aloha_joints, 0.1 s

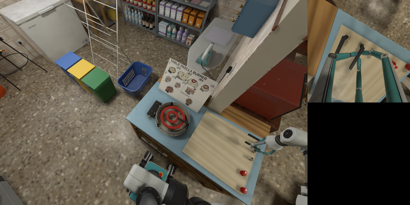R joints 94 73 -86 75 -93 93 11, 546 -528 903, 0 -3 -100, -99 16 0, 15, tips 0 -10 199, 14 8 200, -13 8 199. Torso joints 296. Base. Camera 103 19 1803, 42 23 -88, 47 -88 -1
[1.637, 1.267, -1.507, 1.303, -1.624, 1.619, 0.190, 0.09, 0.000, -0.010, 0.199, 0.014, 0.008, 0.200, -0.013, 0.008, 0.199, 0.296, 0.000, 0.000, 0.000]

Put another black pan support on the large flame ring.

[1.641, 1.268, -1.505, 1.304, -1.624, 1.625, 0.190, 0.00, 0.000, -0.002, 0.196, 0.010, 0.001, 0.198, -0.009, 0.000, 0.198, 0.296, 0.000, 0.000, 0.000]
